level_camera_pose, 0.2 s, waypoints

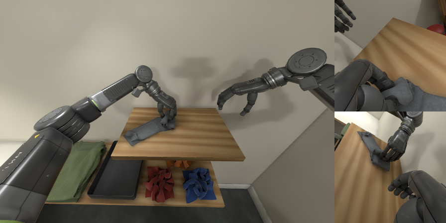R 259 254 369, -13 99 5, -93 -14 34, 70, tips 14 4 124, 21 89 125, 4 89 126, -13 89 122, -27 89 109. L -1 340 414, 2 100 -1, -97 2 25, 5, tips 15 -34 125, 21 -54 126, 4 -53 126, -13 -48 122, -28 -49 109. Base. Head 0 35. Camera 707, 0 58 81, 100 0 0
R565564342487599505407486534070t500500500i500500500m500500500r500500500l500500500 L500585353502600499403502525005t500500500i500500500m500500500r500500500l500500500 B500500500 E500500

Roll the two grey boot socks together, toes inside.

Rl499502499 L501583353502600500403502525000t502477491i499511496m500508496r500502499
